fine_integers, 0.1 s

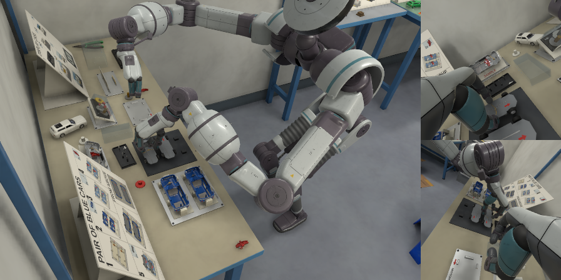R 760 -238 142, 0 0 -100, 23 97 0, 1, tips 24 43 134, 27 74 136, 9 54 93. L 787 -24 49, 4 -5 -100, -100 -1 -4, 15, tips 21 -33 153, 23 -83 154, 8 -54 93. Base. Camera 1028 878 998, -35 -62 -70, -90 44 5
75955,-23830,14223,3705,31178,-3,99,2361,4261,13361,2734,7385,13578,877,5415,9276,78679,-2382,4912,22272,-22031,999,1527,2129,-3306,15293,2300,-8348,15447,809,-5398,9289,0,0,0

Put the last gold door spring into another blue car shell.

75961,-23839,14222,3705,31178,-2,60,2358,4191,13377,2736,7331,13609,878,5417,9289,78672,-2368,4690,22274,-22030,999,1568,2137,-3363,15287,2234,-8330,15440,848,-5415,9265,-3,-20,0
